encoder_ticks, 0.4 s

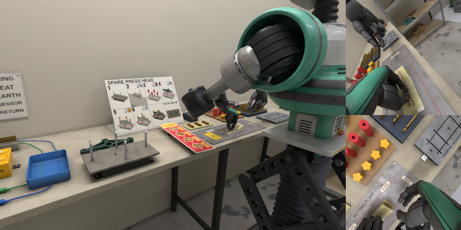R joints 85 79 -98 107 95 -69 115, 412 -295 117, 0 76 -65, 1 -65 -76, 14, tips 15 32 124, 24 61 125, 6 61 126, -10 40 66, -21 40 59. L joints 55 9 -76 75 73 -52 -35, 414 -153 21, 1 -4 -100, 0 100 -4, 0, tips 16 -37 124, 17 -52 124, 6 -44 74, -10 -40 66, -21 -39 60. Torso joints 324. Base. Camera -266 705 424, 78 -54 -31, -56 -83 3
3015,2952,930,3269,3131,1261,3356,14,15,32,124,24,61,125,6,61,126,-10,40,66,-21,40,59,2670,2149,1182,2907,2874,1452,1651,0,16,-37,124,17,-52,124,6,-44,74,-10,-40,66,-21,-39,60,324,0,0,2048

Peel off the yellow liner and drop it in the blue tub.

3014,2951,930,3264,3134,1262,3352,14,15,32,124,24,61,125,7,62,125,-10,40,66,-21,40,59,2669,2101,1178,2853,2868,1462,1645,0,17,-39,123,15,-65,127,6,-44,74,-10,-40,66,-21,-39,59,323,0,0,2048
